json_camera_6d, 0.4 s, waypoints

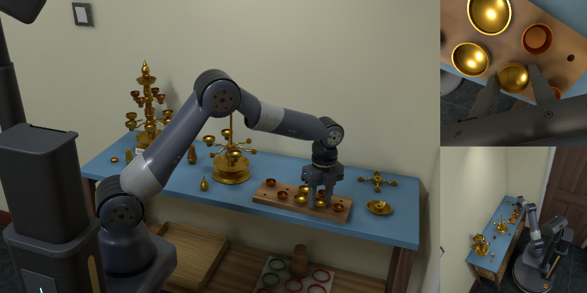R 289 160 1291, 1 89 46, 93 -17 32, 41. Base. Camera 774, -1 -89 -46
{"arm": {"position": [0.289, 0.160, 1.291], "rotation": [-0.359, -0.424, 0.831, 0.933, -0.173, 0.315], "gripper": 0.041}, "base": [0.000, 0.000, 0.000]}

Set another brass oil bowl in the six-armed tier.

{"arm": {"position": [0.288, 0.157, 1.290], "rotation": [-0.359, -0.424, 0.831, 0.933, -0.172, 0.316], "gripper": 0.001}, "base": [0.000, 0.000, 0.000]}
